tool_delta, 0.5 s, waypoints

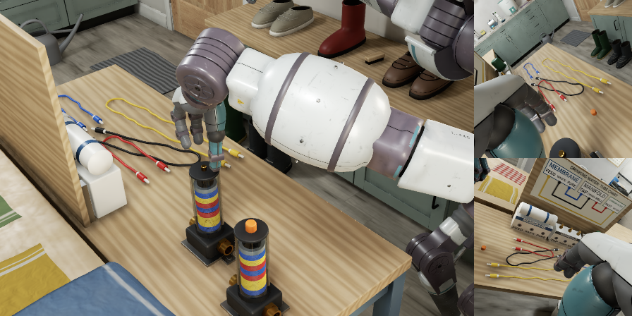R 75 515 1364, 0 100 0, -96 0 -29, 119, tips 21 -14 152, 30 130 154, 6 130 155. L -90 620 888, 0 100 0, 47 0 -88, 66, tips 21 -15 153, 30 -101 155, 5 -102 155. Camera 859, -3 59 81, 100 5 0

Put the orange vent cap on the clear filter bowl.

R500500500t500500500i500500500 L501500500500500500516t500529498i492473498m504548440
